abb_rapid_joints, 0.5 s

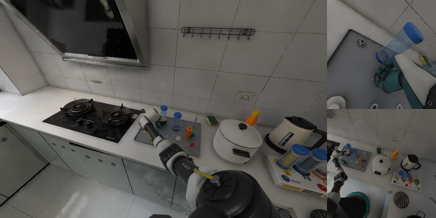R joints 40 21 51 -18 -75 69, 554 -525 821, 0 0 -100, 21 -98 0, 13, tips 15 32 125, 24 63 126, 7 59 124, -10 40 63, -21 40 56. Torso joints 347. Base. Head -45 34. Camera 72 -67 1465, 57 -59 -58, -71 -71 2
MoveAbsJ [39.7,20.7,50.7,-18.1,-75.0,69.4], vmax, fine, tool0;
g_MoveTo 13.5;
Set_thumb [15.3,32.1,124.7];
Set_index [24.0,62.5,126.0];
Set_middle [6.6,58.7,124.5];
Set_ring [-9.5,40.5,62.9];
Set_little [-20.9,39.5,56.3];
Set_torso [347.3];
Set_base [0.0,0.0,0.0];
Set_head [-45.1,33.9];

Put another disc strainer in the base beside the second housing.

MoveAbsJ [39.9,21.7,56.2,-16.7,-80.3,66.9], vmax, fine, tool0;
g_MoveTo 0.0;
Set_thumb [16.3,51.5,117.9];
Set_index [22.0,52.3,122.8];
Set_middle [6.3,52.0,121.6];
Set_ring [-9.5,40.5,59.0];
Set_little [-21.2,40.6,52.9];
Set_base [-0.1,-0.1,0.0];
Set_head [-45.0,33.9];
